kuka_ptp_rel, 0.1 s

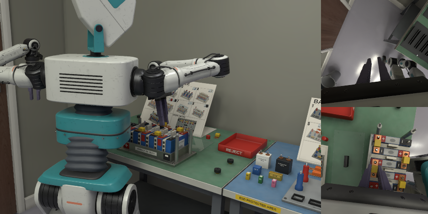R joints 105 50 -102 130 -81 95 11, 317 -228 952, -8 -19 -98, -92 38 0, 21. L joints 123 95 -100 122 -80 110 47, 300 431 1027, 0 0 -100, 30 -95 0, 22. Torso joints 360. Base. Camera -1157 -537 1399, 95 21 -24, 22 -97 3

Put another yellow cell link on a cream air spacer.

R: PTP_REL {A1 -0.18, A2 -0.01, A3 -0.10, A4 0.02, A5 -0.24, A6 -0.11, A7 0.03}
R: GRIP(0.0)
